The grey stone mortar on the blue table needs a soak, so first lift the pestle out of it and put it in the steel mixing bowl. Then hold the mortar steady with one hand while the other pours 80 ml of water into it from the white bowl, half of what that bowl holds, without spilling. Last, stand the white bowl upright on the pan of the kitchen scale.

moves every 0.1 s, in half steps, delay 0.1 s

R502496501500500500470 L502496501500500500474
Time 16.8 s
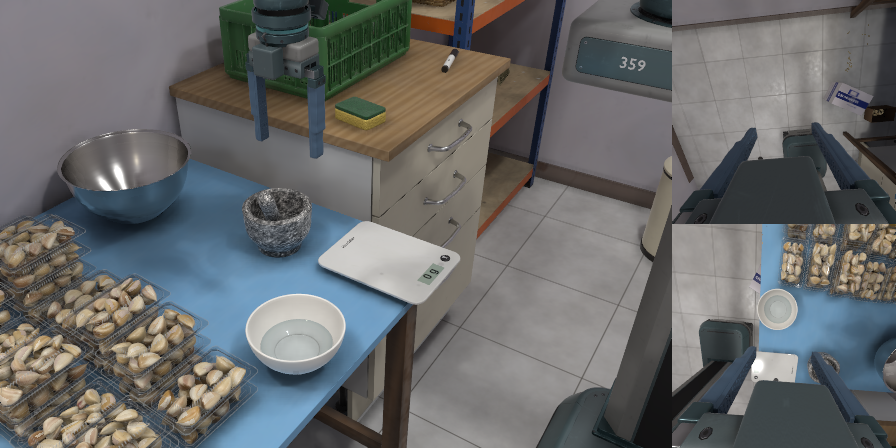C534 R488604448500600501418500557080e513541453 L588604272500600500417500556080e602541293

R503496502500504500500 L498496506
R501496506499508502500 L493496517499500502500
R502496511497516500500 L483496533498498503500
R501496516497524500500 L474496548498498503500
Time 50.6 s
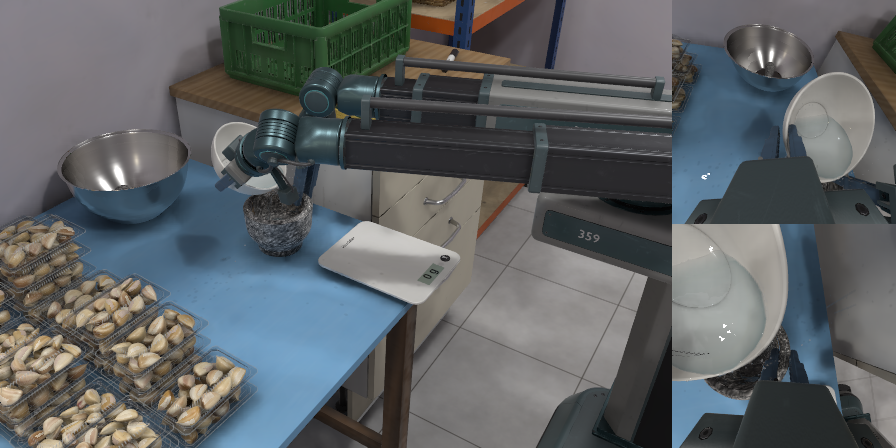C534 R486671521482597518575502566014e522610503 L452651504453565559558472577012e507610463

L503490500502502501500
L503490500500502503500
L502490501500504503500
hold
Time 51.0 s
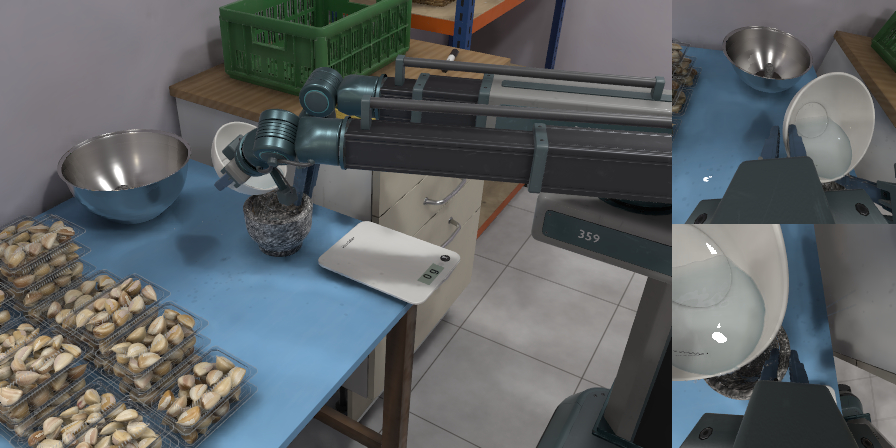C534 R486671521482597518575502566014e522610503 L452650505452564560560474576012e507610463

L500490500502502501500
L503490500500502503500
L503490500500502503500
L502490501500502503500
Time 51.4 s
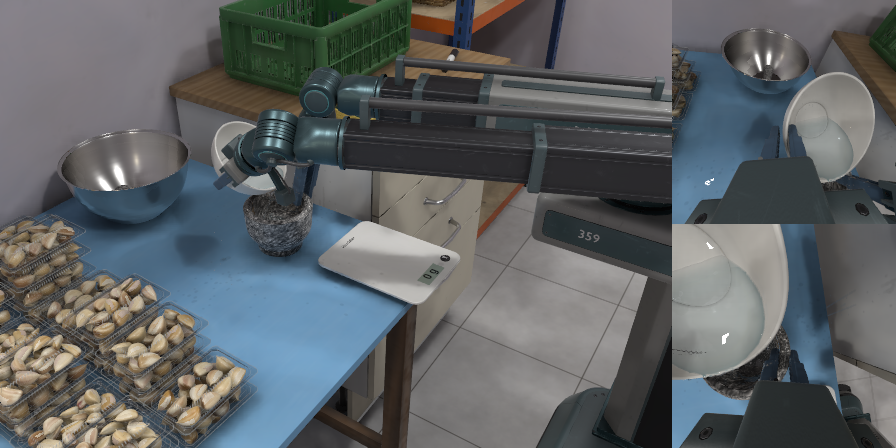C534 R486671521482597518575502566014e522610503 L452650505452564560562475575012e507610463

L502490501500502503500
L502490501500502503500
L503490500502502501500
L502490501502504501500
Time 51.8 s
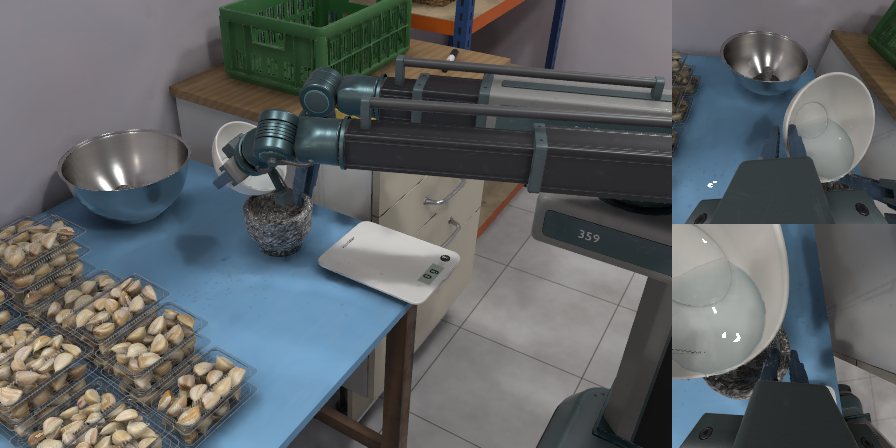C534 R486671521482597518575502566014e522610503 L451650505452563561563477574012e507610463

L503490500500504503500
hold
L503490500500502503500
L502490501500502503500
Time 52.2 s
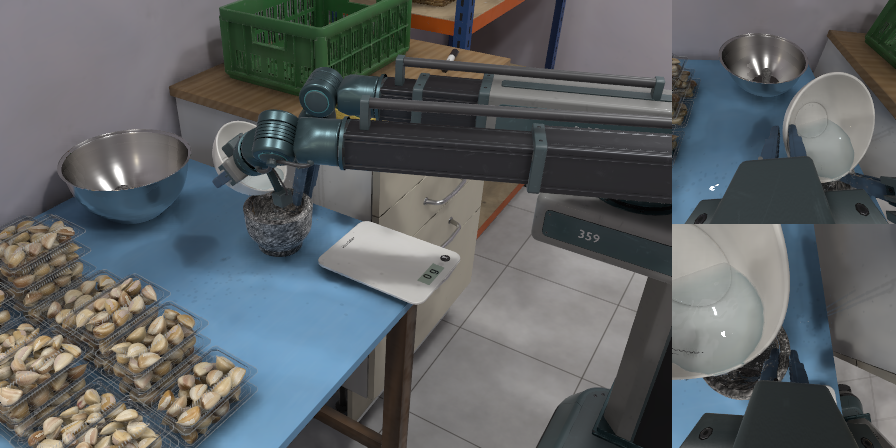C534 R486671521482597518575502566014e522610503 L451649505452563561565479573012e507610462

L502490501500502503500
L502490501500502503500
L502490501500504503500
L502490501500504503500
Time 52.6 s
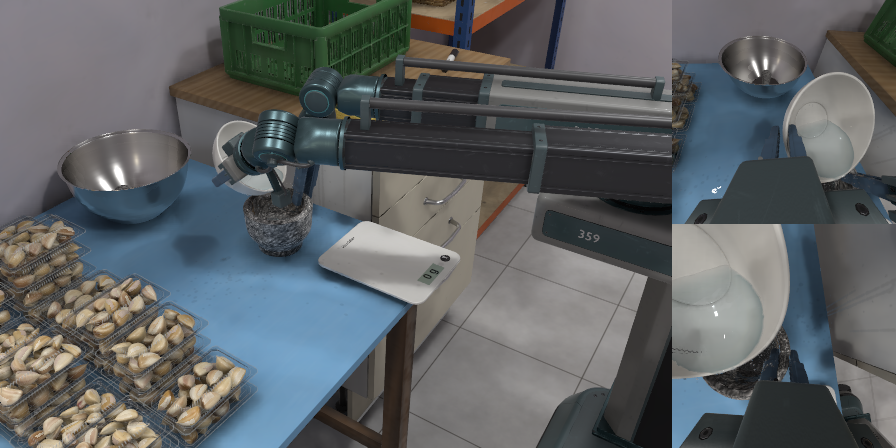C534 R486671521482597518575502566014e522610503 L451649505451562561567481572012e507610463

L503490500500502503500
L503490500500502503500
L503490502500502503500
hold
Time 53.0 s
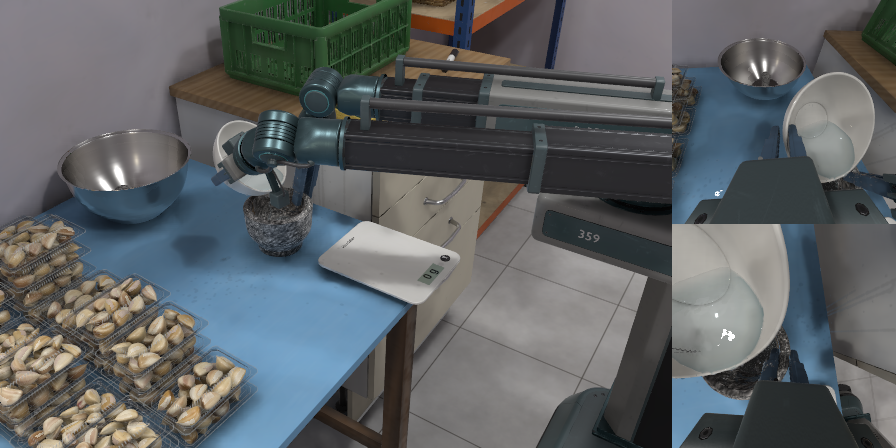C534 R486671521482597518575502566014e522610503 L451649505451561562569483571012e507610462

L506496499505496494500
L506500495506488485500
L509504494508482479500
L512506494511480476500
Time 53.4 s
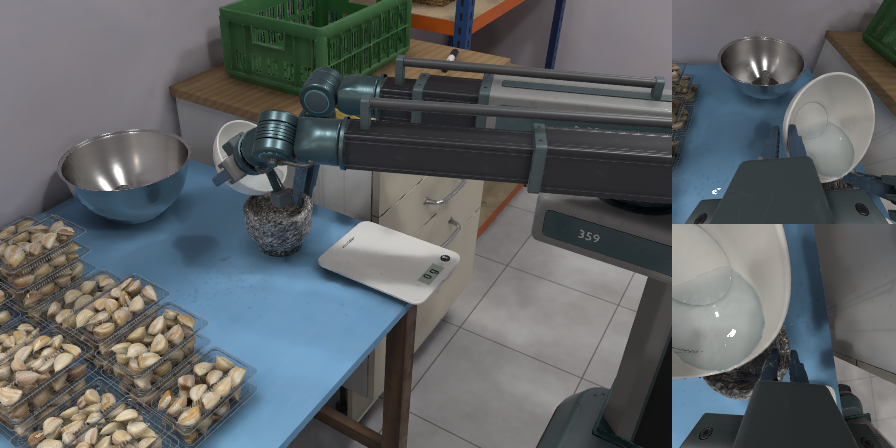C534 R486671521482597518575502566014e522610503 L451649505452563561564478574012e507610463

L514506495509480477500
L512504494507482480500
L511502498505488486500
L507498498504492491500
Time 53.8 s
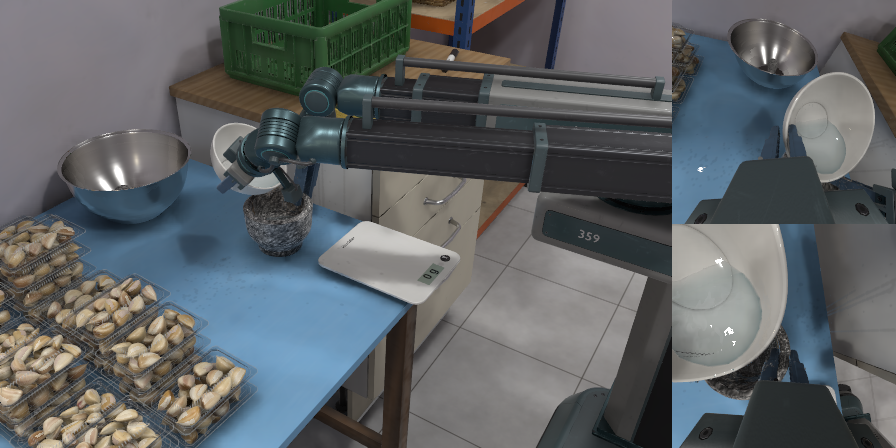C534 R486671521482597518575502566014e522610503 L453652504453567558549466580012e508610464

hold
hold
hold
hold
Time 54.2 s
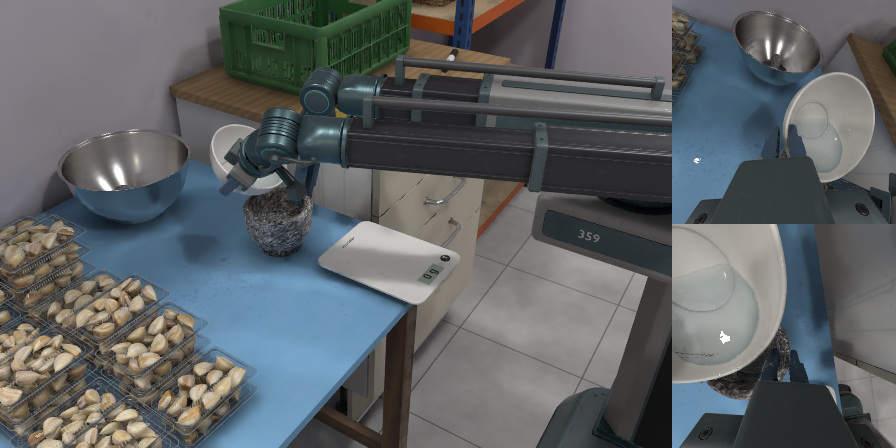C534 R486671521482597518575502566014e522610503 L454653504454568557546464581012e508610464

hold
hold
hold
hold
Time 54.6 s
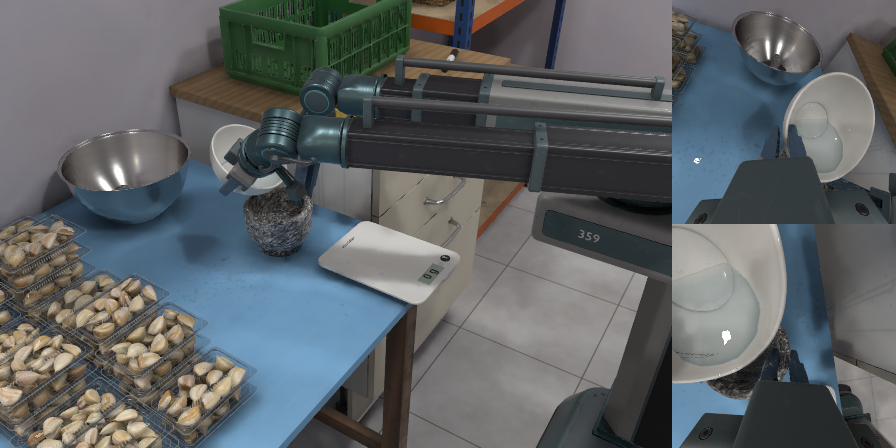C534 R486671521482597518575502566014e522610503 L454653504454568557547464581012e508610464

hold
hold
hold
hold
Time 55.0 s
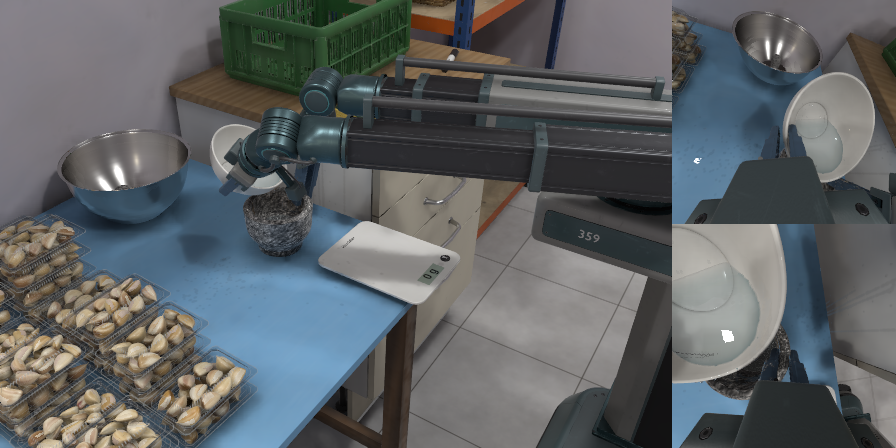C534 R486671521482597518575502566014e522610503 L454653504454568557547464581012e508610464

hold
hold
hold
hold
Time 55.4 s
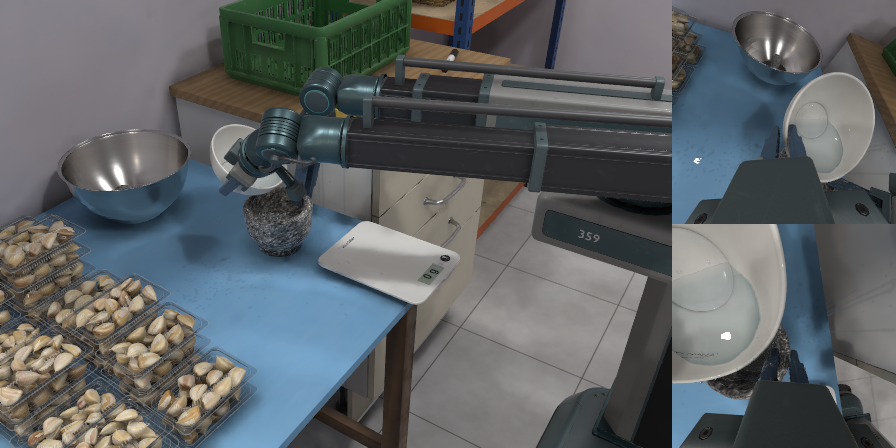C534 R486671521482597518575502566014e522610503 L454653504454568557547464581012e508610464

hold
hold
hold
hold
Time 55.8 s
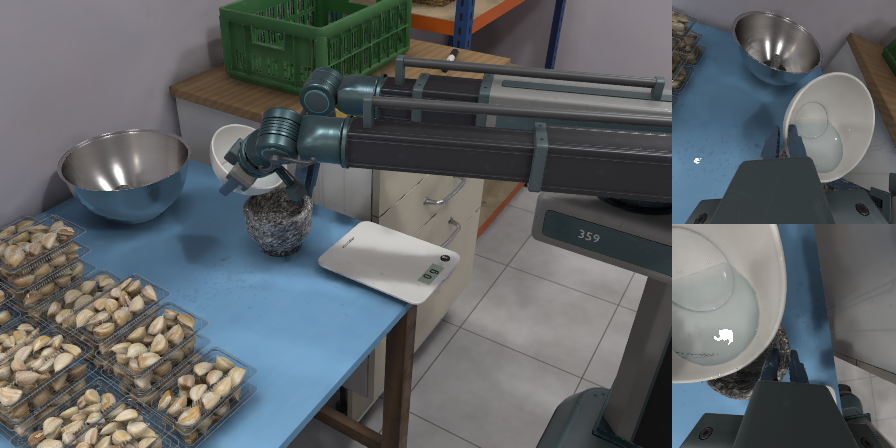C534 R486671521482597518575502566014e522610503 L454653504454568557547464581012e508610464

R503494502504502495518 L508496499503494492500
L511502498505486486500
L510506500507480480500
L507508500507480480500
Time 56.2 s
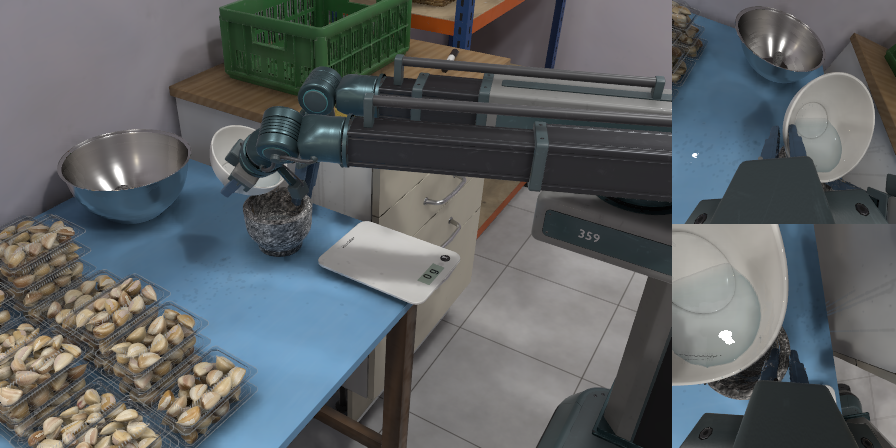C534 R486670521483597518575501566014e522609503 L455654504454570555539460583012e509609465

L503506502506482482500
L502504504505486486500
R503496500502500501500 L500500503503490492500
R503496500 L502496501504494495500
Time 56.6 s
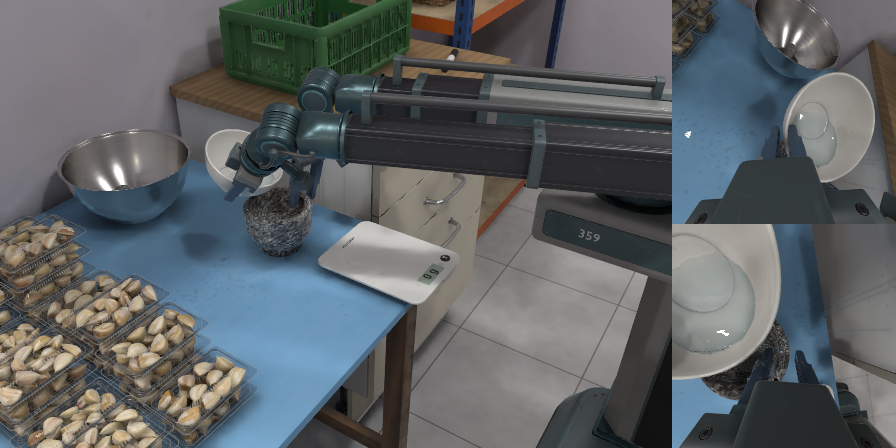C534 R486670521484597519576500565032e521609502 L455656504457574551523454586012e507609467

L503494500
hold
L503492500502500501500
hold
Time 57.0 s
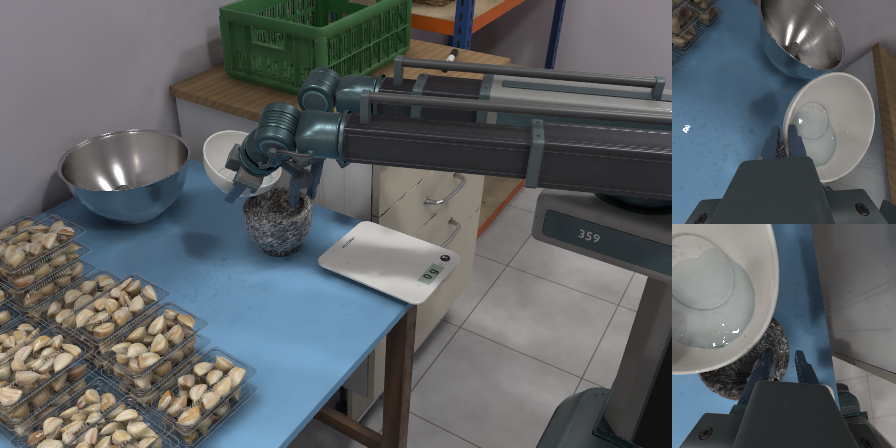C534 R486671521483597520576500565032e522610502 L455657504457574551521453586012e507610467

hold
hold
hold
hold
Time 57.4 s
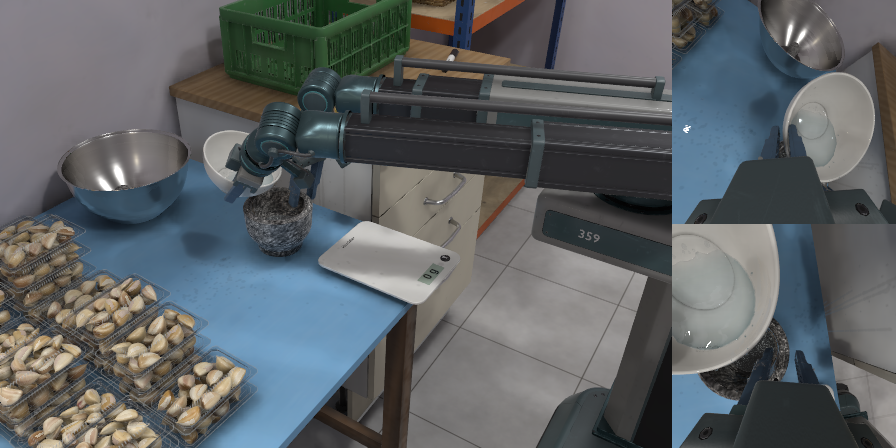C534 R486671521483597520576500565032e522610502 L455657504456574551521454586012e508610468

hold
hold
hold
hold
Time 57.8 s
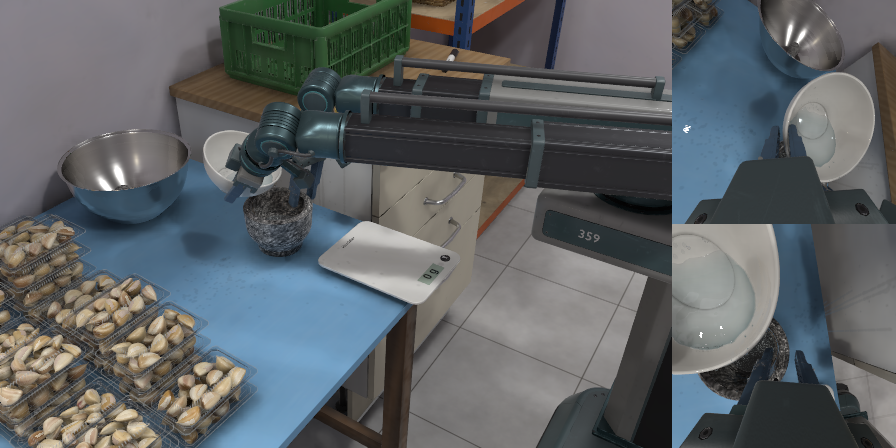C534 R486671521483597520576500565032e522610502 L455657504456574551521454586012e508610468

hold
hold
hold
hold
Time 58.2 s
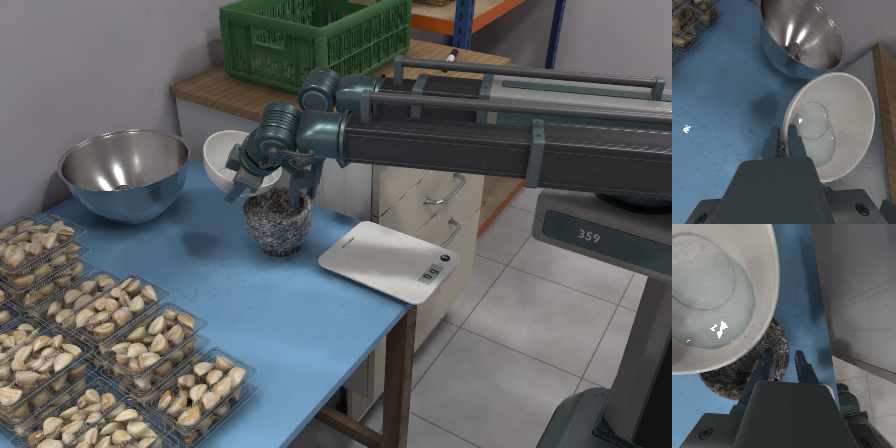C534 R486671521483597520576500565032e522610502 L455657504456574551521454586012e508610468

hold
hold
hold
hold
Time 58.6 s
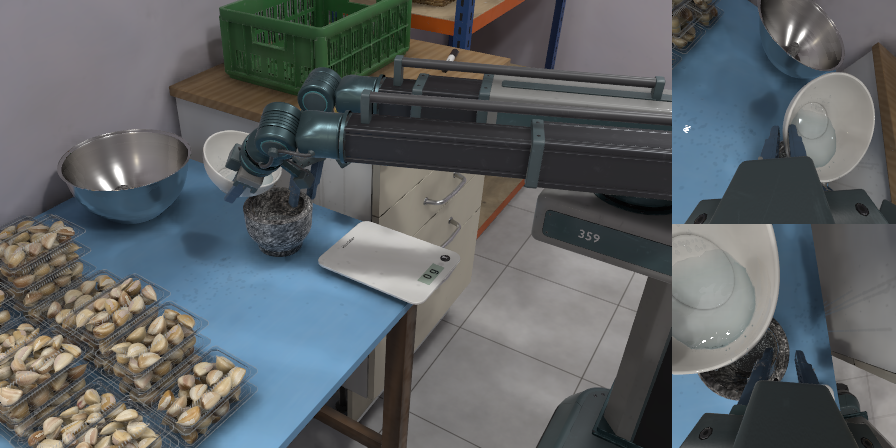C534 R486671521483597520576500565032e522610502 L455657504456574551521454586012e508610468

hold
hold
hold
hold
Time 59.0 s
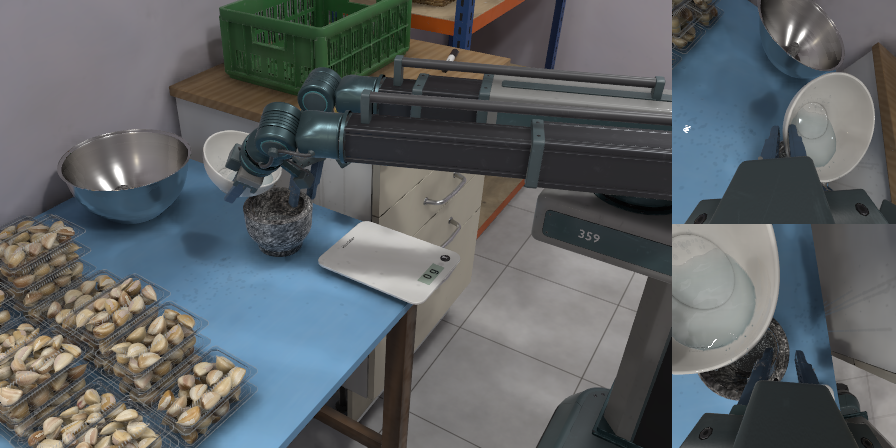C534 R486671521483597520576500565032e522610502 L455657504456574551521454586012e508610468

hold
hold
hold
hold
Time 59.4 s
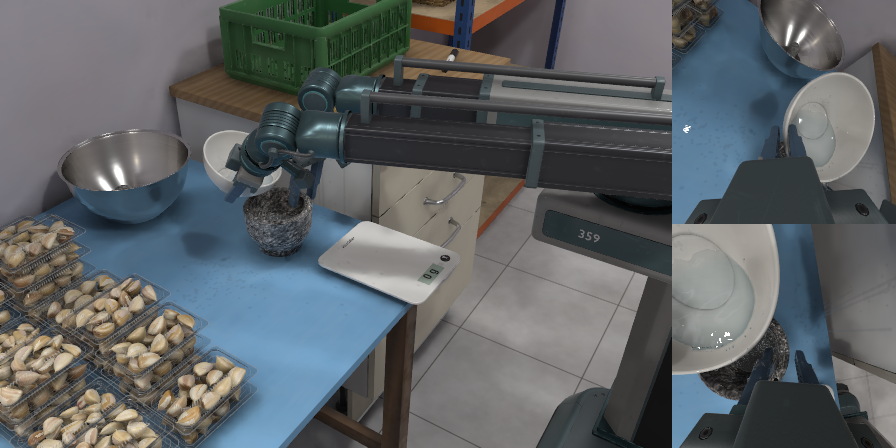C534 R486671521483597520576500565032e522610502 L455657504456574551521454586012e508610468

hold
hold
hold
hold
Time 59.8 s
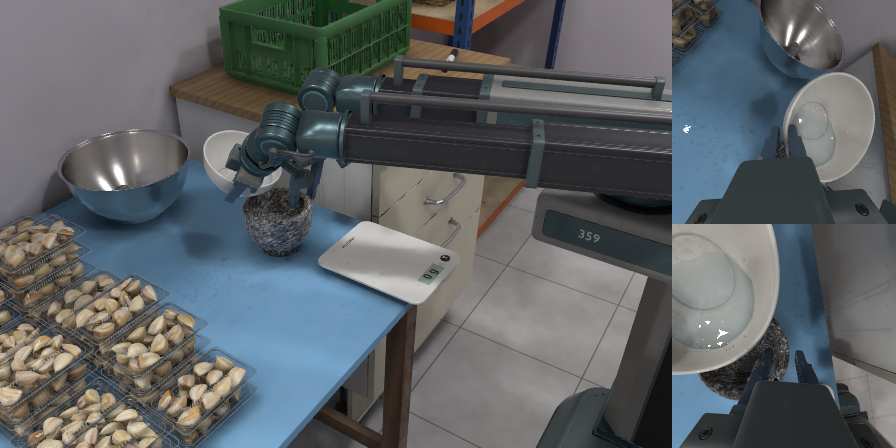C534 R486671521483597520576500565032e522610502 L455657504456574551521454586012e508610468

hold
hold
hold
R503486500e496492502 L503484500e499492502
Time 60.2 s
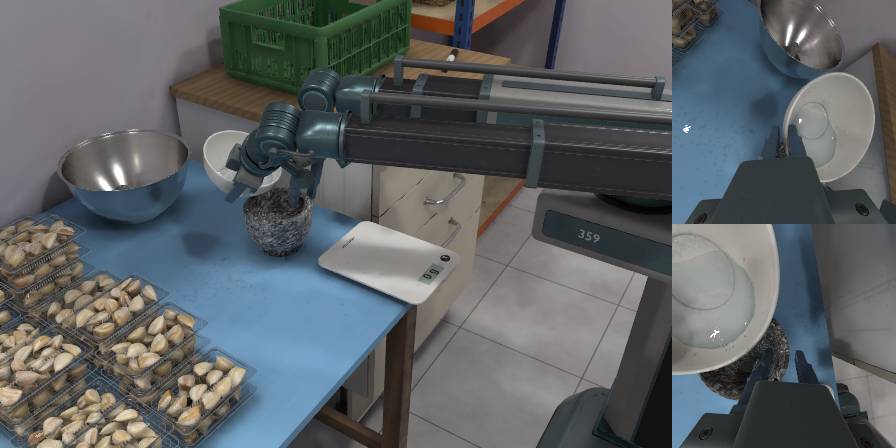C534 R486671521483597520576500565032e522610502 L455657504456574551521454586012e508610468

R503472500e496476502 L503470500e499476502
R503456500e497462500 L503454500e500462500
R502450501e496456502 L503448500e500456500
R500456500e496460502 L503454500e499460502
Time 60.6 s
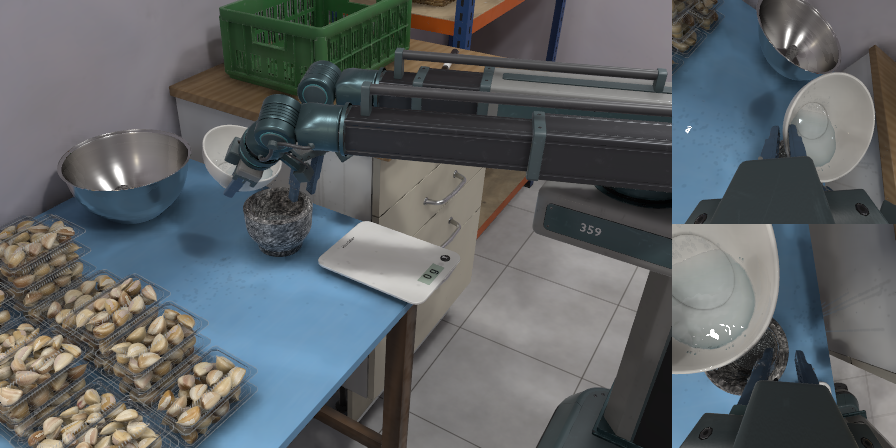C534 R486666521483597520576500565032e522605502 L455652504456574551521454586012e508605468

R500472500e496476502 L501468498e497476500
hold
R503496500
L503494500
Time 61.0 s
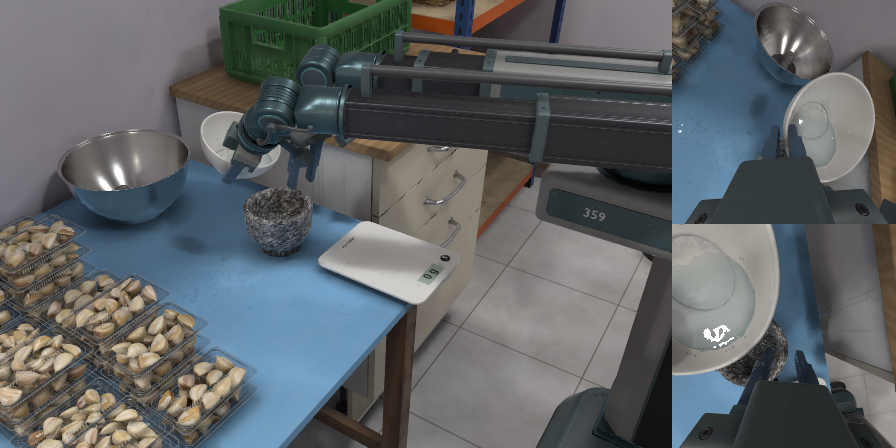C534 R486661521483597520576500565032e521600502 L455647504456574551521454586012e507600467

hold
hold
hold
hold
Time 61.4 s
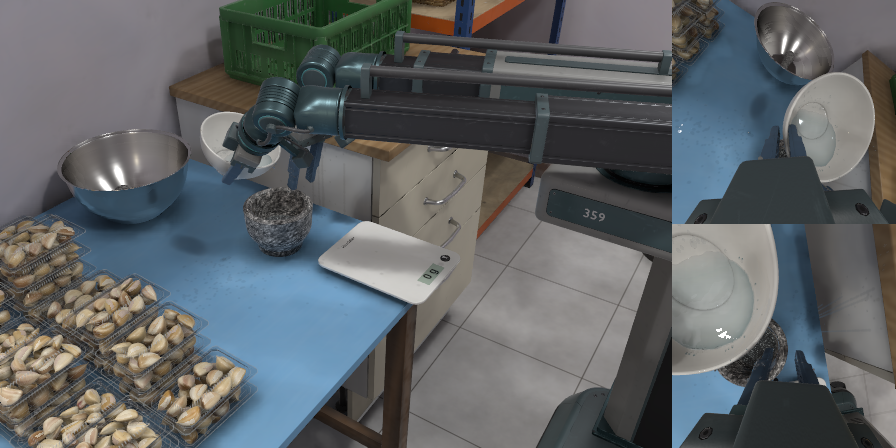C534 R486661521483597520576500565032e522600502 L455647504456574551521454586012e507600467

hold
hold
hold
hold
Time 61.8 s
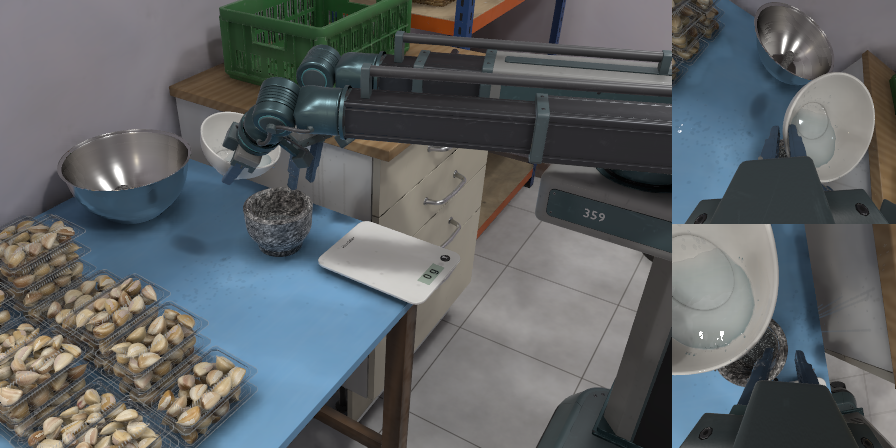C534 R486661521483597520576500565032e522600502 L455647504456574551521454586012e507600467

hold
hold
hold
hold
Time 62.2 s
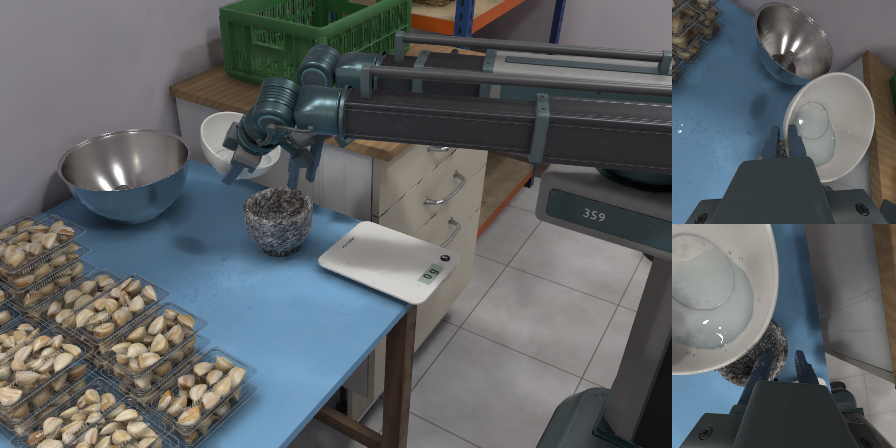C534 R486661521483597520576500565032e522600502 L455647504456574551521454586012e507600467

hold
hold
hold
hold
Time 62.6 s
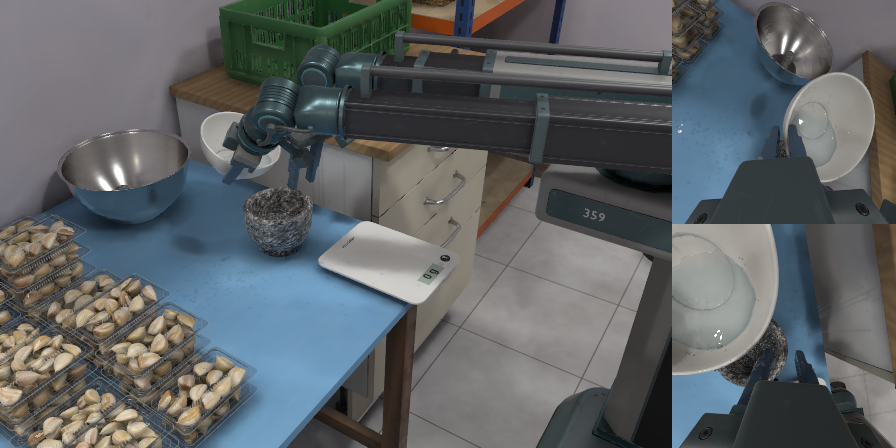C534 R486661521483597520576500565032e522600502 L455647504456574551521454586012e507600467

hold
hold
hold
hold
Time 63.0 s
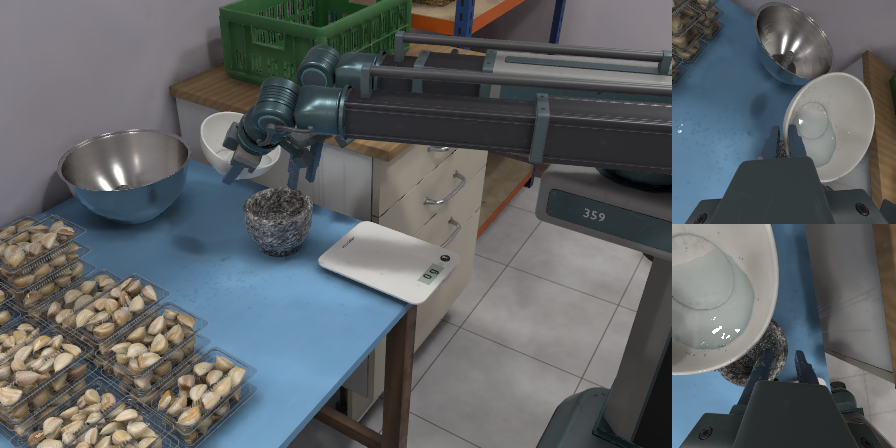C534 R486661521483597520576500565032e522600502 L455647504456574551521454586012e507600467

hold
hold
hold
hold
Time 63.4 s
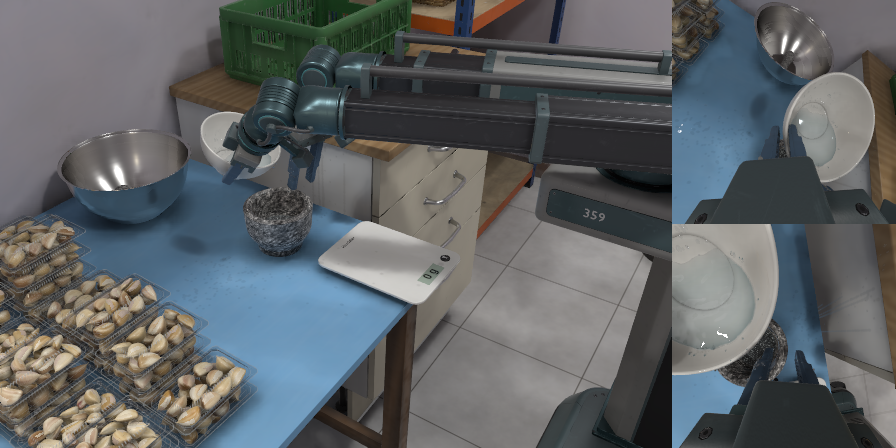C534 R486661521483597520576500565032e522600502 L455647504456574551521454586012e507600467

hold
hold
hold
R504494501 L507496488501498498500
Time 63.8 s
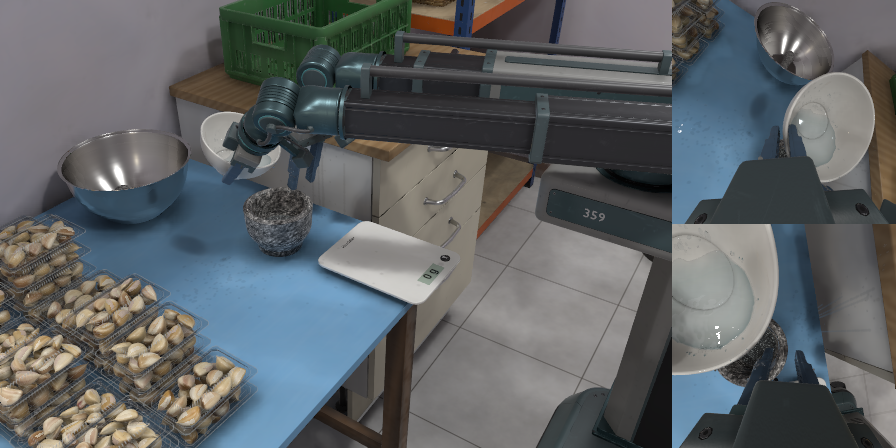C534 R486661521483597520576500565032e522600502 L455647504456574551521454586012e507600467

R509494504500502500500 L511500471502496494500
R514494508 L521504448500494490500
R518494509500502500500 L530508433499490484500
R522494511500504500500 L539512420499486482500
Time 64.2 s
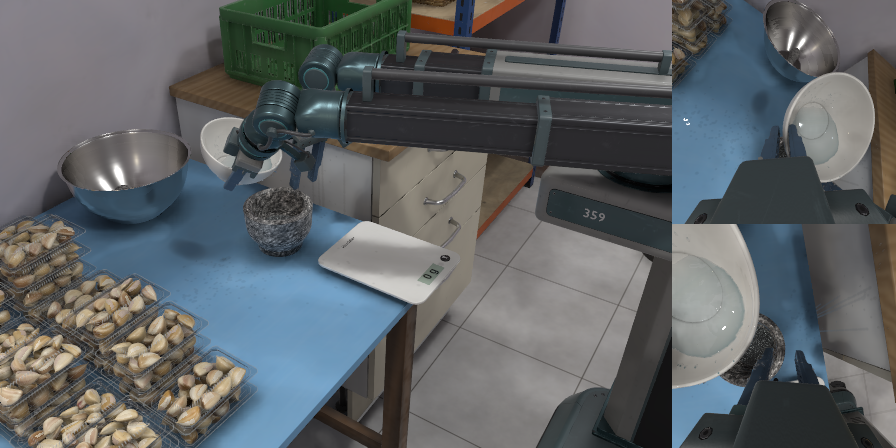C534 R488661522484597520576500565032e524600503 L457649497459577549516454587012e509600461

R523496512500504500500 L550514415498486479500
R523496512500504500500 L561516418498484479500
R524496511500504500500 L570514425497482480500
R526494512500504500500 L581512438497482480500
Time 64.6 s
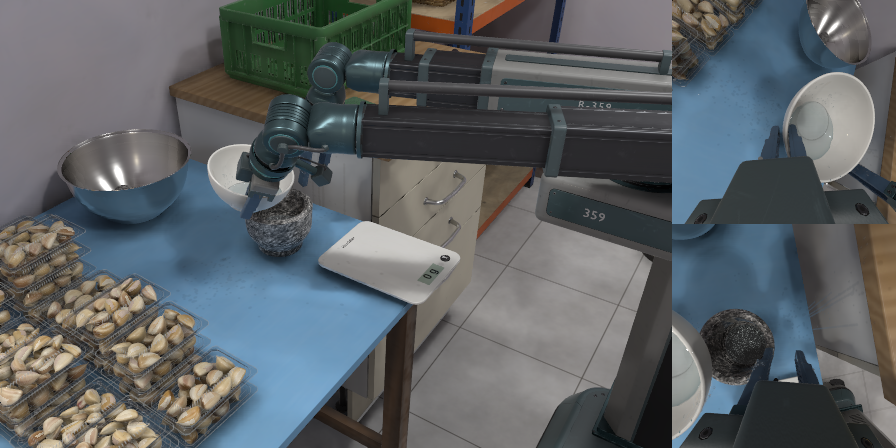C534 R492661525484597520578500562032e527600505 L468653480466584542499455589012e516600450

R527494510 L591510448497482480500
R527496507500502500500 L596508464497482483500
R528496503500504500500 L600506479498482486500
R527496500 L602506493497482488500
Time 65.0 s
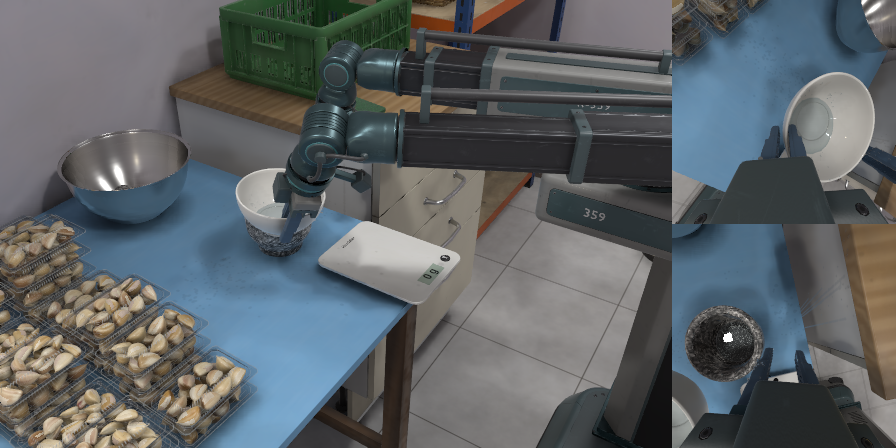C534 R497661526485597520579500561032e532600506 L486656470472589535482459589012e532600446

R526496495 L602504503497484490500
R523496489500498500500 L600500516499484492500
R519496481 L599498524500486493500
R512496477500496500500 L596498531501488496500
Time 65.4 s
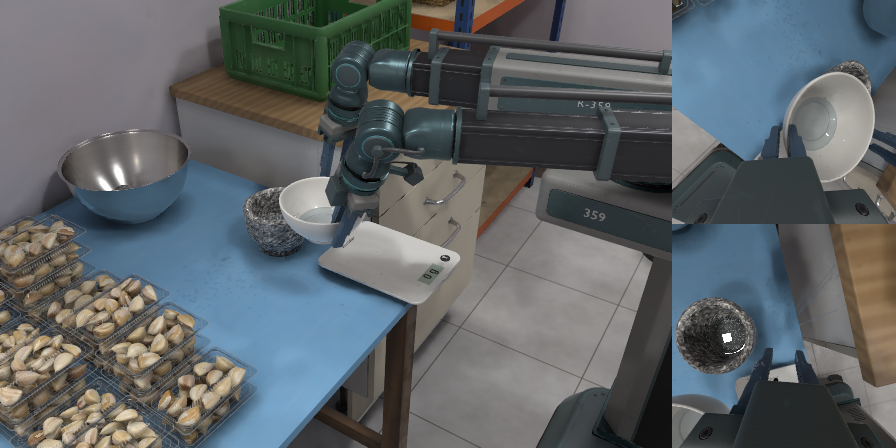C534 R502661525485597520580500561032e536600504 L507658471475592529468463587012e551600450

R508496476500496500500 L589498534500488497500
R504496478500496500500 L575496536501490498500
R501496481500496500500 L563496532503492500500
R501496486500496500500 L545496523503494500500
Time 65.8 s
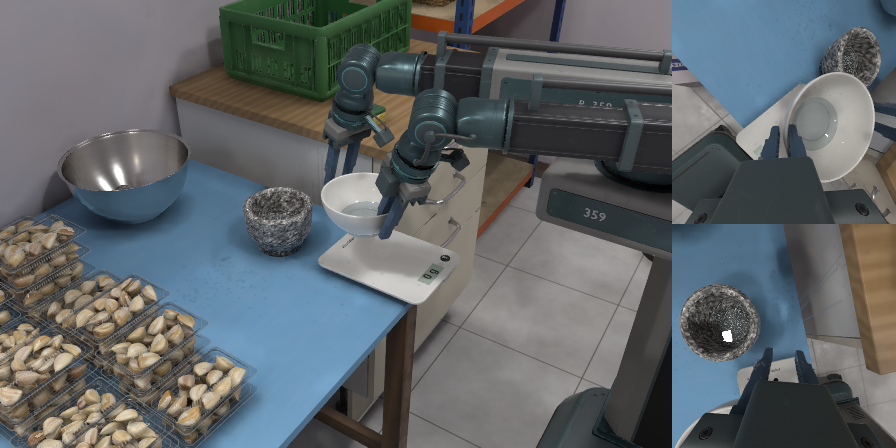C534 R503661520484597520578500563032e538600500 L524658478475593526460465585012e567600457

R502496491 L529496514
L516496509
L506496502502500501500
hold
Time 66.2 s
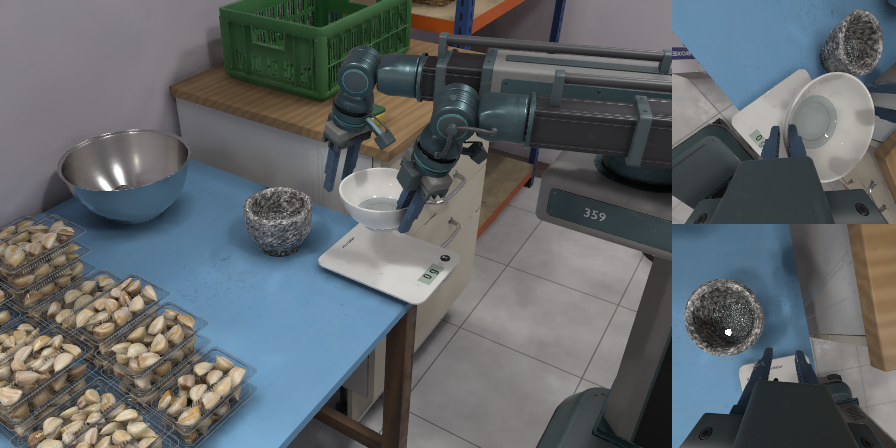C534 R503661519484597520577500564032e538600499 L529658481475593526458465584012e570600459

hold
L503494500
hold
R501500498 L503498500
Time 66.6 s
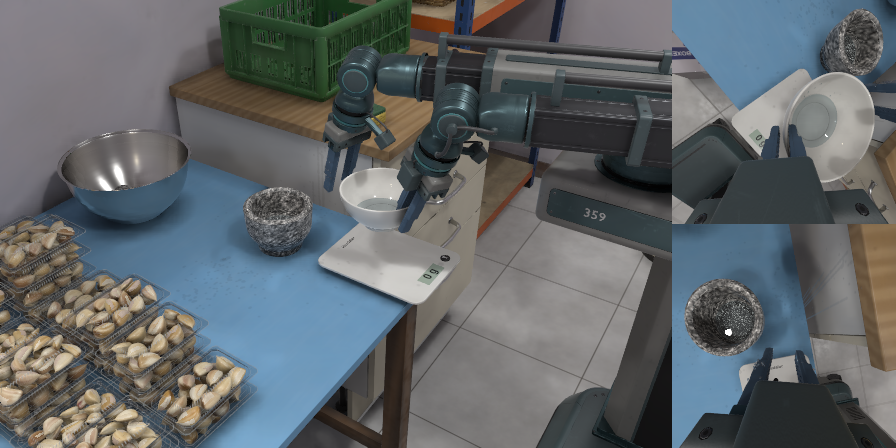C534 R503661519484597520577500564032e538600499 L529658481474593526458465584012e570600459

R501512498e500518500 L500512500e502518501
R501530498e500532500 L500528500e500532503
R503546500e499544502 L503544500e499544504
R503556500e496548505 L503554500e498548506
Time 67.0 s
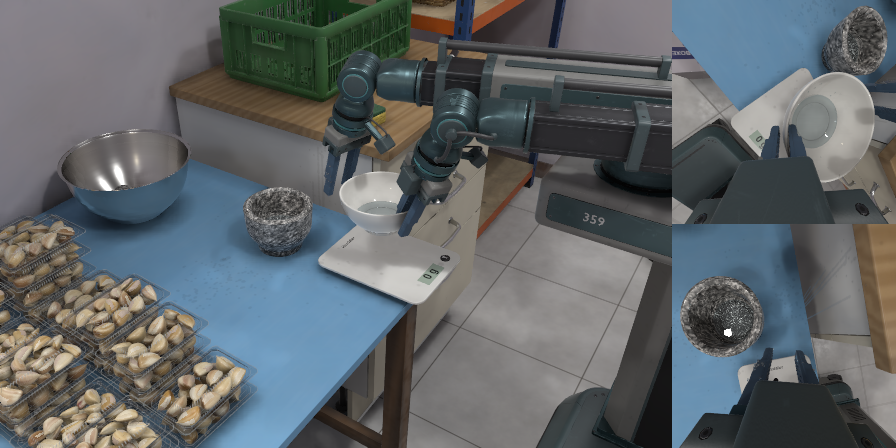C534 R503664519484597520577500564032e538603499 L529662481474593526458465584012e570603459

R503554500e498546503 L503552500e496546505
R500552500e499546502 L500550500e499546502
R501550498e500546500 L501548498e503546500
R501540498e504546498 L501538498e506546495
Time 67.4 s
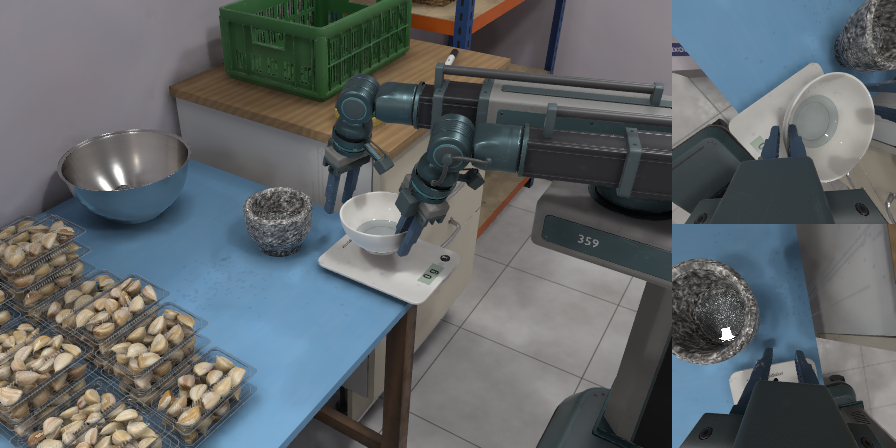C534 R503676519485597519577500564032e537616500 L529673481475594525458467584012e570616460

R503524500e505530496 L503520500e507530498
hold
L504496498500500500500
hold
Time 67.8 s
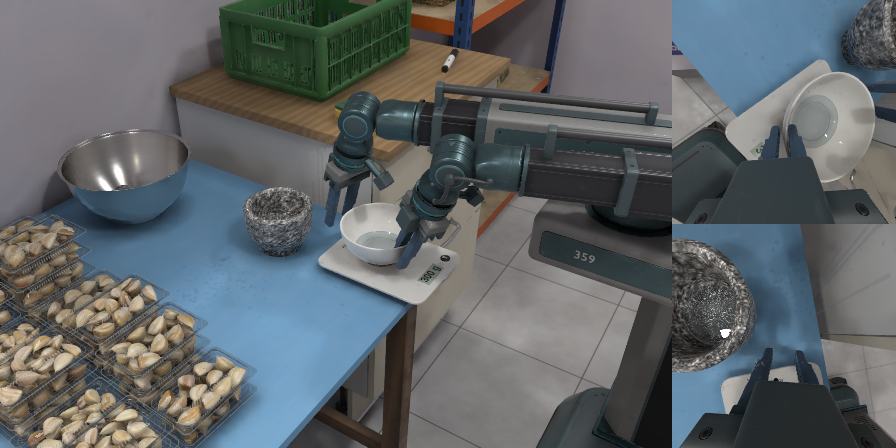C534 R503680519484597520577500564032e538619499 L529678481473593526458464584012e571619459

hold
L500498500500500500540
L500498500500500500540
L500498500500498500540
